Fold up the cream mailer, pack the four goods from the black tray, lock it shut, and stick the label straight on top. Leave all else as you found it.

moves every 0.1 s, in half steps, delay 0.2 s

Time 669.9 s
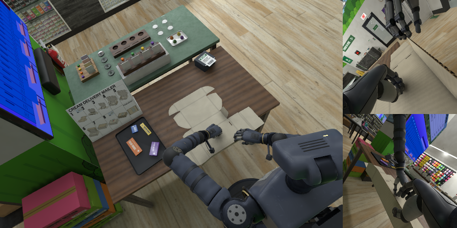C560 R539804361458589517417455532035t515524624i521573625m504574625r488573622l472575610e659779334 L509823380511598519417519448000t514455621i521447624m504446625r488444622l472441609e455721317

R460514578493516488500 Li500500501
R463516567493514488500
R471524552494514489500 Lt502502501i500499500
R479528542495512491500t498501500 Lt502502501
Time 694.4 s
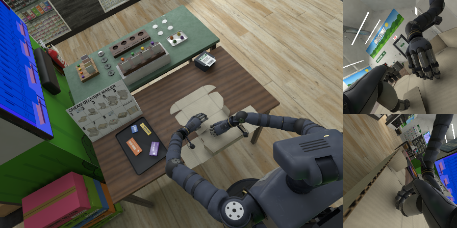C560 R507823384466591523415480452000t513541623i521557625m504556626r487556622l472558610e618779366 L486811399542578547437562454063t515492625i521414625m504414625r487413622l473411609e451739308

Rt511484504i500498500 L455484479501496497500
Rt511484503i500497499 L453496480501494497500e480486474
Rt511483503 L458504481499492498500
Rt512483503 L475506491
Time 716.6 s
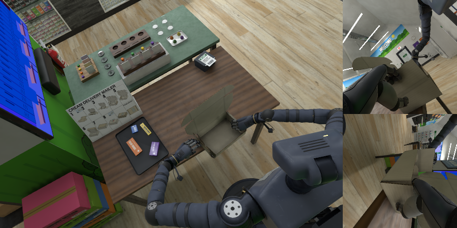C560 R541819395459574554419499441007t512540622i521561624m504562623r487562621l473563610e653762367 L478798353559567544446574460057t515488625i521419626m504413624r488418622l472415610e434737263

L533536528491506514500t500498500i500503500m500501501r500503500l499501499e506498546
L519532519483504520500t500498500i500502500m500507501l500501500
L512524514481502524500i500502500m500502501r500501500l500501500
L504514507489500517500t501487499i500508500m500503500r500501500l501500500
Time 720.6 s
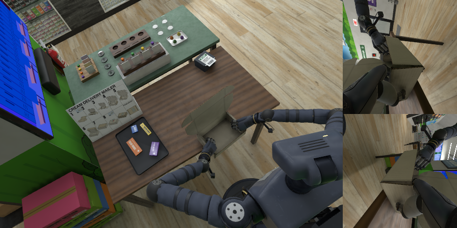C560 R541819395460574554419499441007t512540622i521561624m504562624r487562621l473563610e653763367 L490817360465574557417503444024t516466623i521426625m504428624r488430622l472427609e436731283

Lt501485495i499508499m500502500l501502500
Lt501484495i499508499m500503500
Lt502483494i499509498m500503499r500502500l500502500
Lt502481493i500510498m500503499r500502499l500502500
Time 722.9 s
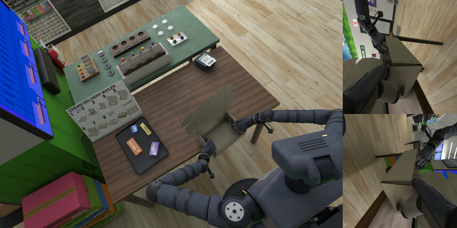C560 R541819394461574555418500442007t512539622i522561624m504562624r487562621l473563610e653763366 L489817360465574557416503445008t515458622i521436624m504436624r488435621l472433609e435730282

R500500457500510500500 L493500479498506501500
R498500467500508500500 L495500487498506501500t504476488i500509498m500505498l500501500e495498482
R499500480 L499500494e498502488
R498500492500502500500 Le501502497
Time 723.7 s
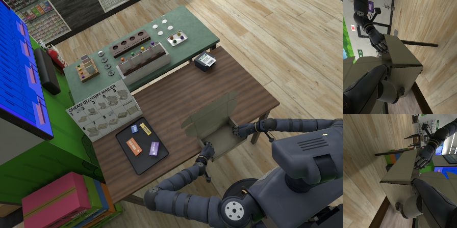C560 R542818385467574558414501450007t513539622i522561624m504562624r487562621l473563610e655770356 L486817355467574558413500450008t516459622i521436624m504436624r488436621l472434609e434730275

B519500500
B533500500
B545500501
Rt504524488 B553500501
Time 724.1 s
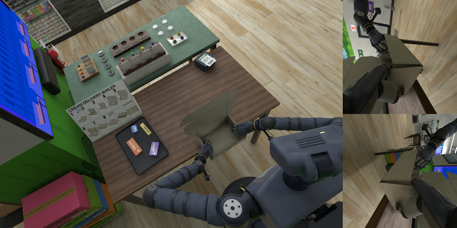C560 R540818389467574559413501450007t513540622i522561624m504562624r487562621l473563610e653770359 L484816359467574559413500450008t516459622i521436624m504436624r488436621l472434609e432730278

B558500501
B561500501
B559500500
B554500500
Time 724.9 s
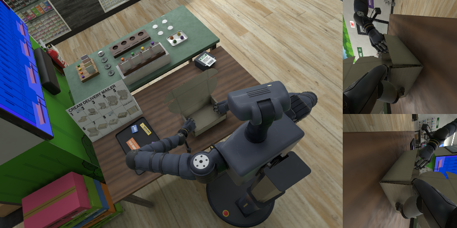C560 R515818431467574558413500450007t513540622i522561624m504562624r487562621l473563610e628770402 L460817401467574558413500450008t516459622i521437624m504436624r488436621l472434609e407730321

hold
Rt503524489
hold
hold
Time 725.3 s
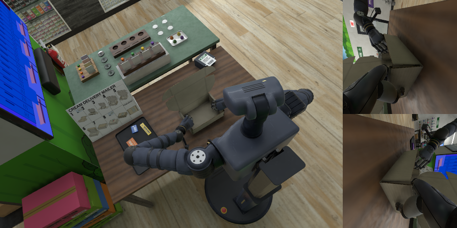C560 R514818433467574558414501450007t513539622i522561624m504562624r487562621l473563610e627770405 L458817403467574558413500450008t516459622i521436624m504436624r488436621l472434609e406730323

hold
hold
hold
R498504496t502522490i499489496m500496499 L503504501t503476489
R496506497t502521491 L504506503t503477489
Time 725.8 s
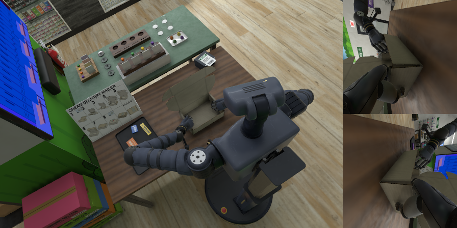C560 R514818433467574558413500450007t513539622i522561624m504562624r487562621l473563610e627770405 L458817403467574558413500450008t516459622i521436624m504436624r488436621l472434609e406730323

R490502503t502520492i499490497m500497499 L505508506i500507498
R486500507498502501500t502519492i499491497r501497499 L507512510t504477489m500504499
R486508507t502519492i499492498r501498499 L506520508t504478490i500506498
R491514500t502518492i499494498m500498499l500498499 L505526504l500502500
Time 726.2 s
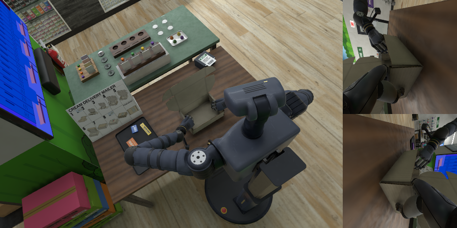C560 R514818433467574558413501450008t512538623i521561624m504562624r487562621l473563610e626771405 L459817404466574558413500450008t515459622i521437624m504436623r488436621l472434609e406731324

R494520497t502518493i500496499m500499500r500499500 L505528504t505478490i500509497r500502500
R493524499t503518493 L505530504
R493524499t507520493i500494498r500498500 L503532505t506478490l501500500
R493526499 L502532504
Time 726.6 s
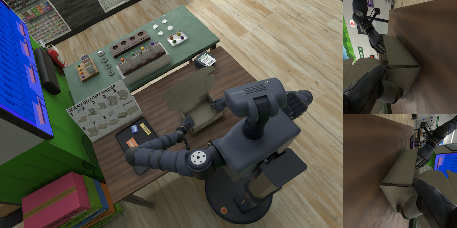C560 R513819434467574559413499451008t509537622i521559624m504561624r488562621l472562609e625771405 L459818404466574559414500449008t511460622i521438624m504437623r487436621l472435610e406733324

Rt508519493 Lr500502500
Rr500498499 L500528504l500501500
hold
Lr500503499
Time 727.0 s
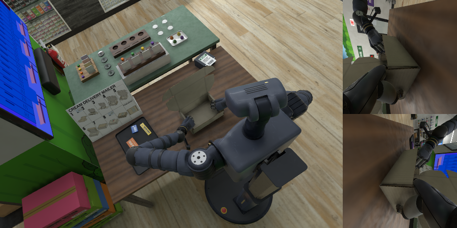C560 R513820434467574558413499451009t509536623i521558624m504561624r488561621l472562609e625772405 L460819404466575557414501449008t509461622i521439623m504438623r487437621l473435609e407733325

R495522503t506515496i500497499r500499500 L500524504t506482493i500505498m500501499r500502499
R493504508501496497500t502505499i500499500 L501506506501500502500t502494498i500502499m500501500r500501500
R491484514499494498500t500499500i500501500m500501500r500501500l500501500 L502486508498498501500t500501500i500499500m500499500r500499500l500499500
R492464515490496494500t499498500i500502500m500503500r500503500l500503500 L501460511485500492500t500502500i500498500m500498500r500497500l500497500
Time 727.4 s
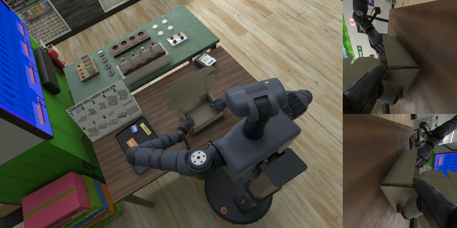C560 R513820434467575558413499451009t509536623i521558624m504561624r488561621l472562609e625771405 L460819404466575557414500449008t509461622i521439623m504437623r487437621l473436610e407733325

R496454505480498488500t499498499i500503500m500504500r500504500l500504500 L503444505474502484500t499502500i500497500m500496500r500496500l500496500
R500468496484500491500t499498499i500504500m500505500r500505500l500505500 L504458500480500488500t500502499i500496500m500495500r500495500l500495500e499436519
R501488497t503492500i500508501m500507501r500508500l500509500 Lt503512500i500492501m500493501r500493500l500492500e499496494
Rt505490500i500508501 Lt505514501m500496502e494524476
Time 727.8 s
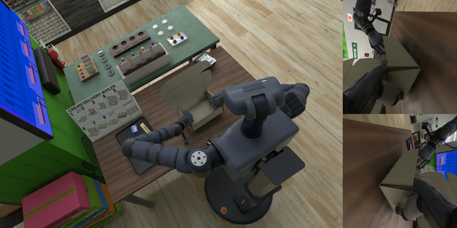C560 R512813435471583548414500449018t509530623i521562624m504565624r488565621l472566609e623766413 L460811405472584546414500448018t509467623i521436623m504434623r487433621l473432610e406719330

Rt506492501i500506501 Lt505511501i500496501m500497501e496534471
Rt503497501i500503501m500502501 Lt503503501i500498501m500499501e496532471
Rt501500501 L500500500e499534473
Ri500501500 Le500538470
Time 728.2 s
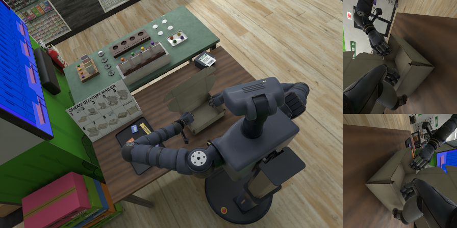C560 R512812435471583548414500449034t515521624i521570625m504570625r488571621l472573609e623766413 L460811405472585545415500448036t514480624i521429625m504429625r487428621l473425610e405724326

Rt500501500 Le500534470
Le503536471
Le506540472
Le507538474
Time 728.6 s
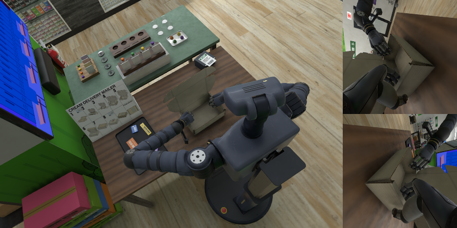C560 R512812435471583548414500449034t515522625i521571625m504571625r488571621l472573609e623766413 L460811405472585545415500448035t515479624i521428625m504428625r487428621l473425610e405731320

Le508538473
Le509540470
Le513542473
Le515544472
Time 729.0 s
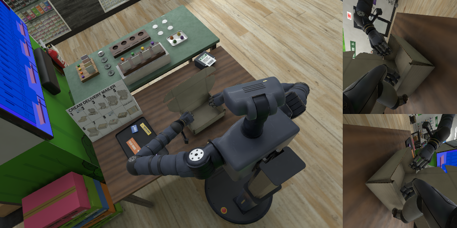C560 R512812435471583548414500449034t515522624i521571625m504571625r488571621l472573609e623766413 L460811405472585545415500448035t515479624i521428625m504428625r487428621l473425610e406739314

L500500500e517544473
Le520544474
Le523546474
Le525548475
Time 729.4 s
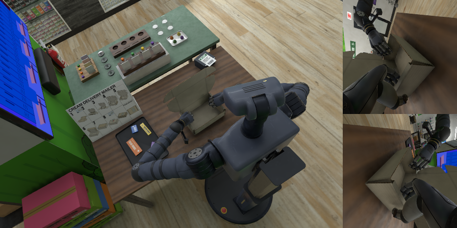C560 R512812435471583548414500449034t515522624i521571625m504571625r488571621l472573609e623766413 L460811405472585545415500448035t515479624i521428625m504428625r487428621l473425610e411751307

Le529548478
R501488502494500497500t500497500i500504500m500504500r500504500l500504500 L494486501491500496500t500503500i500497500m500496500r500497500l500497500e518528491
R504462507477500487500 L480450501471500484500e490484523
R505440513464500478500t500499500i500501500m500501500r500502500l500502500 L467420502454500472500t500501500i500499500m500499500r500499500l500499500e476462544
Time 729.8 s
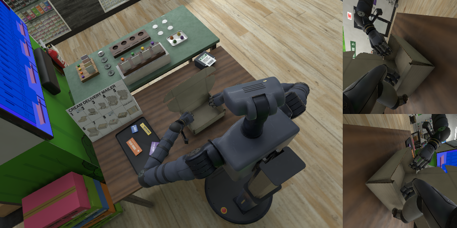C560 R512812435471583548414500449035t515522624i521571625m504571625r488572621l472574609e623766413 L460811404473586544415500448036t515479624i521428625m504428625r487427621l473425610e415759303

R512428527467492484500t500497500i500502500m500502500r500503500l500503500 L445424477459498474500t500504500i500496500m500497500r500496500l500497500
R522424542481482499500t500498500i500501500m500501500r500501500l500501500 L419444441475496482500t500501500i500499500m500499500r500499500l500499500
R527438542502474517500t500496500i500504500m500504500r500504500l500504500 L405466410488494490500t500506500i500494500m500494500r500494500l500494500
R524460533522470534500t500499500i500501500m500501500r500501500l500501500 L405482396497494495500t500501500i500499500m500499500r500499500l500499500
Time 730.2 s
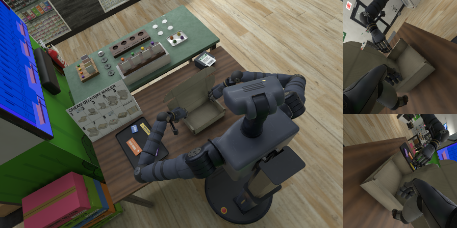C560 R515797441478594527418497443042t515518624i521575625m504575625r488576621l472578609e620757423 L448795398489598518415500447044t515482624i521424625m504424625r487423621l473421610e410749303

R520480526533470541500t500496500i500505500m500504500r500504500l500504500 L395494408499494498500t500507500i500493500m500493500r500493500l500494500
R517490527534470543500t500499500i500501500m500501500r500501500l500501500e539512462 L383500433500494500500t500501500i500499500m500499500r500499500l500499500
R513496529535470545500t500495500i500505500m500505500r500505500l501503500 L371504462502494499500t500507500i500493500m500493500r500493500l500494499
R511496530537470544500t500499500i500501500m500501500r500501500l500501500 L361508485502494499500t500501500i500499500m500499500r500499500l500498500
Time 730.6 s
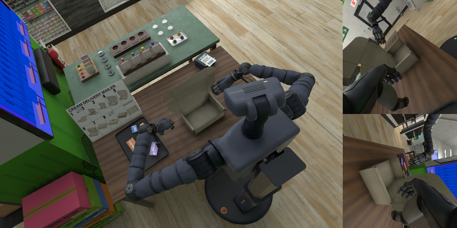C560 R518790447446576535435489425049t515515624i521579625m504579626r488580621l472582609e629756418 L425793378491598517418502443054t515487624i521419625m504418625r487418621l473416610e409734282

R510494528538470543500t500495500i500505500m500505500r500505500l501502501 L358508496500494500500t500507500i500494500m500494500r500494500l500496500
R510494527537470544500t500499500i500501500m500501500r500501500l500501500 L359508498501494502500t500502500i500499500m500499500r500499500l500499500
R510496524531474538500t500495500i500504500m500504500r500504500l500502500 L363520493501496502500t500506500i500495500m500495500r500495500l500496499
R508498519525480530500l500502500 L369536488501496502500l500496499e495530559
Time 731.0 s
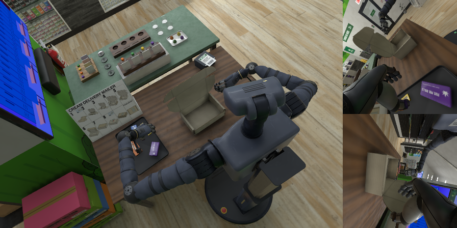C560 R520788453420548537455493411056t515512624i521582625m504582626r488583621l473584609e630761412 L398794376491598518420504440063t515492625i521414625m504414626r487414621l472412609e409735283

R502498512516488518500 L393546482
Rl500502500 L424548479
Rl500502500 L460536485
L487514493
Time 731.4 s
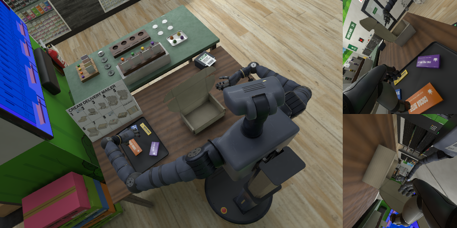C560 R520786456409525532467499406062t515508624i521585625m504585625r488586621l473586609e625769408 L373802373491598519421505438070t515496625i521411625m504411626r487410621l472408608e408741294

hold
R502500499 L501500502
hold
L499514498
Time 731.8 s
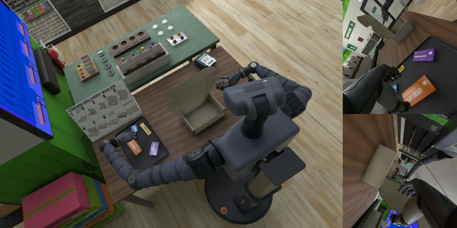C560 R521786456409526532467499406062t515508624i521585625m504585625r488586621l473588609e625769408 L369805371490598519421504438071t515496625i521411625m504411625r487410621l472408608e408743298

L498530496
L500550496
L500566496
L499564498
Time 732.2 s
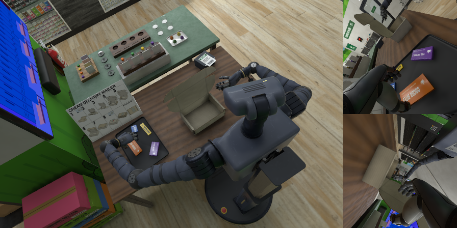C560 R521786456409526532467499406062t515508624i521585625m504585625r488586621l473588609e625769408 L369809371490598519421504438071t515496625i521411625m504411625r487410621l472408608e409744299

L499550498
L500530500
hold
hold
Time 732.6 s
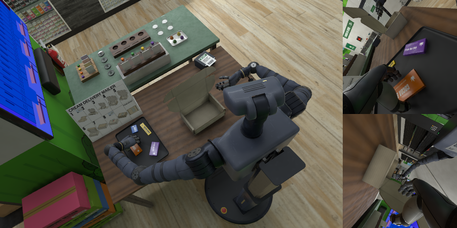C560 R520786456409526532467499406062t515508624i521585625m504585625r488586621l473588609e625769408 L369822370490598519421504438071t515496625i521411625m504411625r487410621l472408608e411750304

Lt501499500i500502500m500502500r501502500l500502501
Lt501495500i500505500m500505500r501505500l500505501
Lr500505500
Lt500495500i500505500m500505500r500505500l500504500
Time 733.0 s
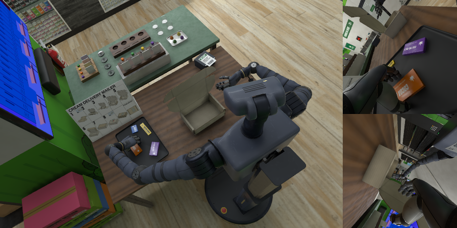C560 R521786456409526532467499406062t515508624i521585625m504585625r488586621l473588609e625769408 L369822371489598518421503438070t515496624i521412625m504412626r488411621l473410609e411751305

Lt500495500i500505500m500505500r500505500l500504500
Lt501495500i500505500m500505500r500505500l500504500
Lt501494500i500505500m500505500r500505500l500504500
Li500505500m500505500r500505500l500504500
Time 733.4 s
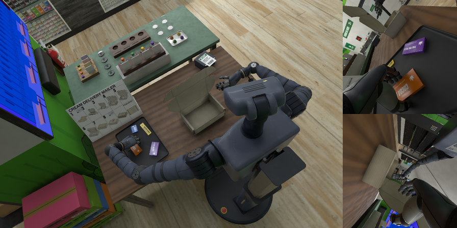C560 R521786456409526532467499406062t515508624i521585625m504585625r488586621l473588609e625769408 L369822370489598518421503438060t514494624i521419625m504419626r488418621l473417609e411751305

Lt501494500i500505500m500505500r500505500l500504500
Lt501494500i500505500m500506500r500505500l500504500
Lt501498500i500501500m500501499r500505500l500505500
L499498498t501491500i500503499m500502499l500505500
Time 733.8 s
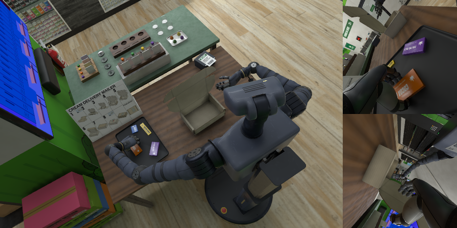C560 R521786456409526532467499406062t515508624i521585625m504585625r488586621l473588609e625769408 L369822371489598518421503438053t514491624i521423626m504424626r488424621l473422609e411751305

L499492498t501484499i500506499m501503499
L500476500t501480498i499509499m501505499
L500460500t501482498m500506499r500501500
L502464499t501481498i499511498m500508498r500503499l500501500
